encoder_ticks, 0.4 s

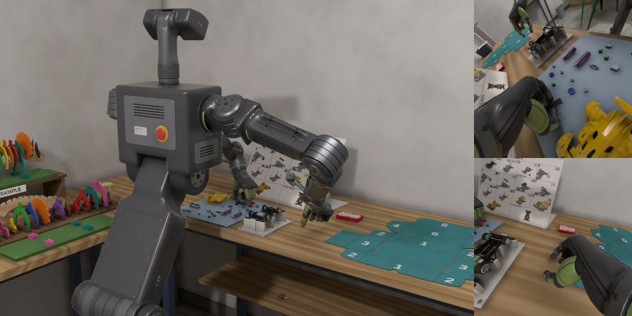R joints -49 75 2 121 -17 -12 114, 341 -309 47, 20 48 -86, 98 -13 15, 17, tips 15 24 124, 15 70 125, 7 44 74, -10 40 66, -21 39 60. L joints 79 13 -125 52 -29 58 84, 475 57 -4, -13 5 -99, 33 94 1, 7, tips 17 -31 107, 18 -63 108, 7 -43 74, -10 -40 66, -21 -39 59. Torso joints 458. Base. Camera -1182 -1092 664, 80 56 -23, 57 -82 0
1494,2905,2070,3424,1855,1914,3348,17,15,24,124,15,70,125,7,44,74,-10,40,66,-21,39,60,2942,2193,631,2635,1715,2710,3009,7,17,-31,107,18,-63,108,7,-43,74,-10,-40,66,-21,-39,59,458,0,0,2048

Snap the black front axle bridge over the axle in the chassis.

1494,2905,2070,3424,1855,1914,3348,17,15,24,124,15,70,125,6,43,73,-10,40,66,-21,39,59,2940,2192,631,2633,1714,2710,3008,0,18,-34,106,19,-56,108,7,-43,74,-10,-40,67,-22,-39,59,458,0,0,2048
